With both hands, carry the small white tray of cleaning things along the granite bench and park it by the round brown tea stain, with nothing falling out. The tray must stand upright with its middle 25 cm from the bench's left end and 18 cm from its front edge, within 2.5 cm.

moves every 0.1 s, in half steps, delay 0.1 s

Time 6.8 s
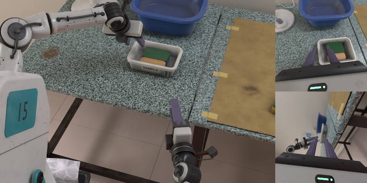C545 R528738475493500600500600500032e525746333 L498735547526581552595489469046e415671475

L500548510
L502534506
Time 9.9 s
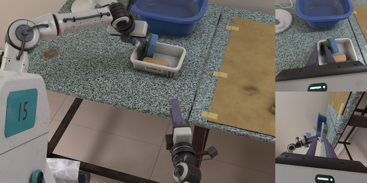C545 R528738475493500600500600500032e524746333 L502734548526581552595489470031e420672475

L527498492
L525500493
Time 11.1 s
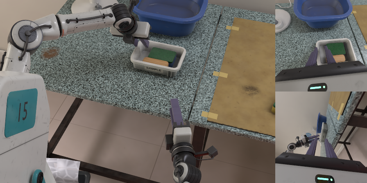C545 R528738475493500600500600500032e524746333 L503736549527581552594489469031e422672475

L492556503
L498566501
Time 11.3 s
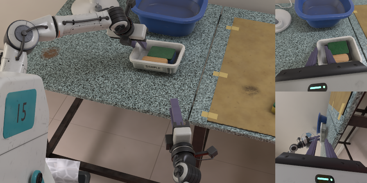C545 R528738474493499600500600501032e524746333 L501737549528580553594489468031e419673476

L500572500
L504572499
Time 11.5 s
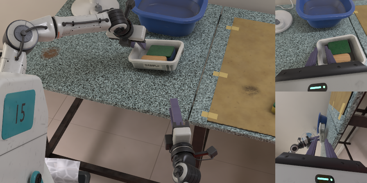C545 R528738474493499600500600501032e524746333 L500738550527579555594490469032e419673476

hold
hold
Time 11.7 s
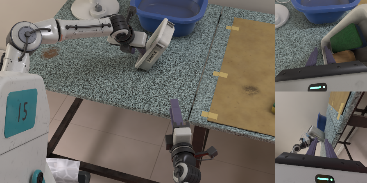C545 R528739475493500600500600500032e524746333 L501747550526581552595490469031e420675477

hold
hold
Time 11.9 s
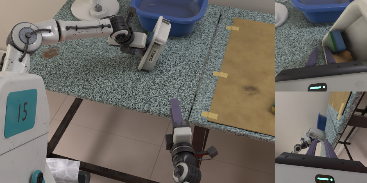C545 R528738475493500600500600500032e524746333 L501747550526581552594489469031e420676477

hold
hold
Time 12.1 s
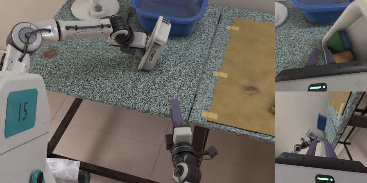C545 R528738475493500600500600500032e524746333 L501747550527581552594489469031e420676477

hold
hold
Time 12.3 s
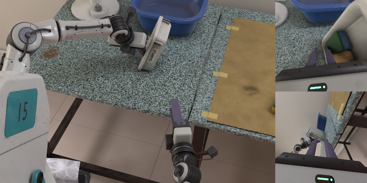C545 R528738475493500600500600500032e524746333 L501747550527581552594489469031e420676477

hold
hold
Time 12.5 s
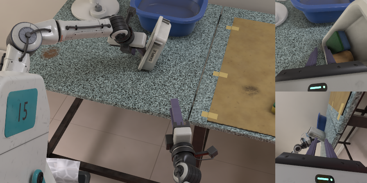C545 R528738475493500600500600500032e524746333 L501747549527581552594489469031e420676477

hold
hold
L504502499
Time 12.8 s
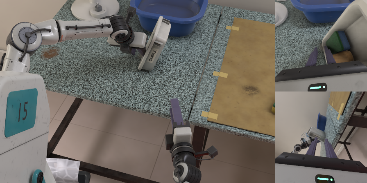C545 R528738475493500600500600500032e524746333 L501747549527581552594489469031e420676477

L507500500
L509500498
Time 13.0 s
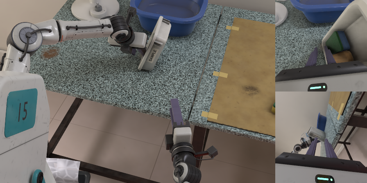C545 R528738475493500600500600500032e524746333 L502747549527581552594489469031e420676477

L509500498
L510500497
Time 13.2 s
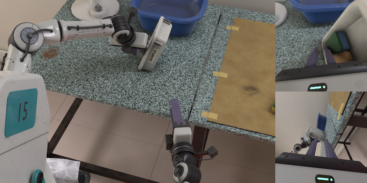C545 R528739475493500600500600500032e524746333 L502747549527581552594489469031e421676477

L510500497
L506498498
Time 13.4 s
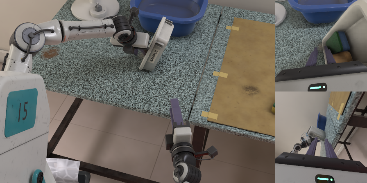C545 R528739475493500600500600500032e524746333 L504746549527581552594489469031e423676477

L504496499500498500500
L504494499
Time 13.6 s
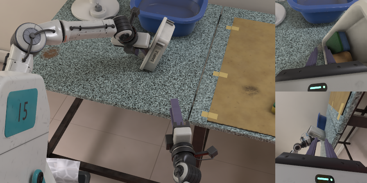C545 R528739475493500600500600500032e524746333 L504746549526581552594489469031e423676477

L504494499500498500500
hold
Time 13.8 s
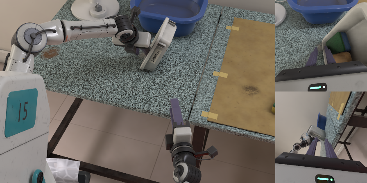C545 R528738475493500600500600500032e524746333 L505746549526581552595489470031e423676476

hold
hold
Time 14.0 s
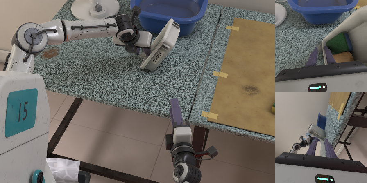C545 R528738475493500600500600500032e524746333 L505745549526581552595489470031e424675476

hold
L506498498
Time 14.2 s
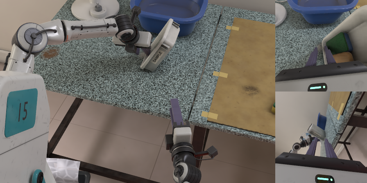C545 R528738475493500600500600500032e524746333 L505745549526581552595489470031e424675476

L510498497
L512498496
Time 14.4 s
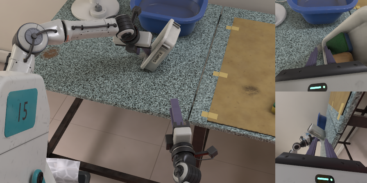C545 R528738475493500600500600500032e524746333 L506745548526581552595489470031e425675476

L512498496
L510494497
